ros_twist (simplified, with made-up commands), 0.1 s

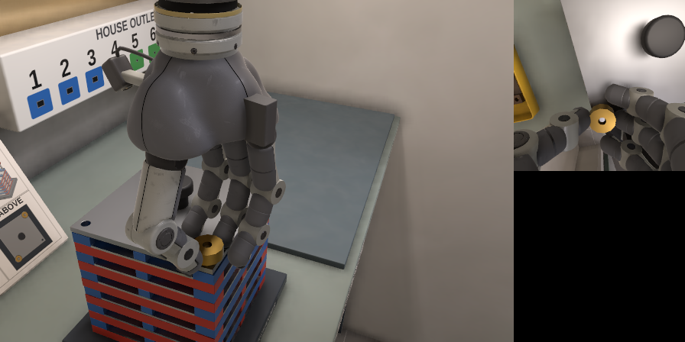R 480 293 200, 0 0 -100, -5 -100 0, 22, tips 0 -21 175, 30 14 176, 0 25 179, -30 12 175. Base. Camera 270 530 462, 47 -72 -51, -82 -57 4

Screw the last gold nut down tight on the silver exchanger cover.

twist: {linear: {x: 0.007, y: 0.000, z: 0.000}, angular: {x: 0.00, y: 0.00, z: -1.83}}
gripper: {position: 0.008}
thumb: {thumb_x: 0.000, thumb_y: -0.024, thumb_z: 0.013}
index: {index_x: 0.000, index_y: 0.000, index_z: 0.000}
middle: {middle_x: 0.000, middle_y: 0.035, middle_z: 0.010}
ring: {ring_x: 0.000, ring_y: 0.000, ring_z: 0.000}
cmd_vel: {linear: {x: 0.000, y: 0.000}, angular: {z: 0.00}}
